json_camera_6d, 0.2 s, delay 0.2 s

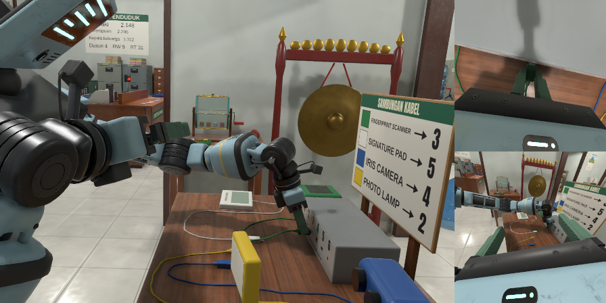R -118 -17 513, 33 -12 94, 91 -22 -35, 110. L 197 197 913, 33 92 22, 2 22 -97, 18. Camera 428, 4 -98 -21
{"right": {"position": [-0.118, -0.017, 0.513], "rotation": [-0.251, -0.967, -0.032, 0.911, -0.225, -0.347], "gripper": 0.110}, "left": {"position": [0.197, 0.197, 0.913], "rotation": [0.943, -0.330, -0.053, 0.023, 0.222, -0.975], "gripper": 0.018}}

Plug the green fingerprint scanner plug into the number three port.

{"right": {"position": [-0.117, -0.017, 0.513], "rotation": [-0.250, -0.968, -0.032, 0.911, -0.224, -0.346], "gripper": 0.110}, "left": {"position": [0.210, 0.198, 0.914], "rotation": [0.939, -0.339, -0.055, 0.022, 0.221, -0.975], "gripper": 0.000}}
